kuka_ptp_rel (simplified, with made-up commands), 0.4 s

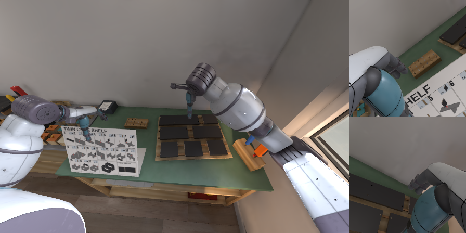R joints 67 25 -54 117 31 -106 62, 638 10 335, 0 0 -100, 100 0 0, 119, tips 21 -14 152, 30 130 154, 6 130 155. L joints -8 50 32 131 54 -83 14, 454 491 275, 0 0 -100, -100 0 0, 117, tips 22 11 152, 30 -126 154, 6 -127 154. Torso joints 552. Base. Camera 131 14 754, 70 12 -71, 17 -99 0

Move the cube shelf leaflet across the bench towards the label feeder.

L: PTP_REL {A1 1.01, A2 1.87, A3 -2.20, A4 -0.85, A5 0.01, A6 -3.05, A7 3.33}
L: GRIP(102.3)
L: SET_thumb({thumb_x 0.3, thumb_y -7.2, thumb_z 0.2})
L: SET_index({index_x -0.1, index_y 6.2, index_z 0.2})
L: SET_middle({middle_x 0.1, middle_y 5.8, middle_z -0.1})
